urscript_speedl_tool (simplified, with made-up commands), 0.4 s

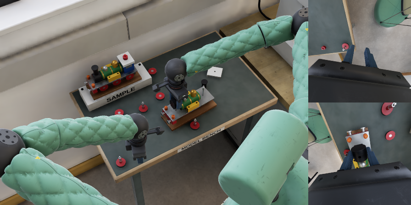R 34 1423 1028, -1 100 -1, -53 0 85, 40. L -109 1381 752, 0 100 0, 12 1 -99, 31. Base. Camera 1552, -3 81 59, 100 4 0

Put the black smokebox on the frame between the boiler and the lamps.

right: speedl(in_tool([0.002, -0.004, 0.013, 0.00, 0.00, 0.00]), a=5)
right: rq_move(181)
left: speedl(in_tool([0.000, 0.000, 0.000, 0.00, 0.00, 0.00]), a=5)
left: rq_move(184)
set_base([0.000, 0.000, 0.000])
